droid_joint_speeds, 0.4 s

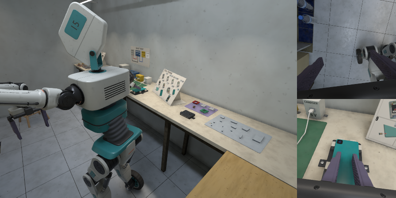R joints 40 0 64 94 110 63 38, 292 -733 850, -24 -79 -56, -95 30 -1, 30. L joints -6 112 4 139 103 -72 48, 287 327 913, 0 0 -100, 0 -100 0, 128. Torso joints 320. Base. Camera -626 557 1446, 47 -78 -42, -85 -53 2

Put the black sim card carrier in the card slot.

[0.23, 0.03, -0.14, 0.42, 0.04, 0.33, -0.56, 0.77, 0.02, -0.01, -0.03, 0.00, -0.02, 0.00, -0.01, 0.00, 0.003, 0.000, 0.000, 0.000]
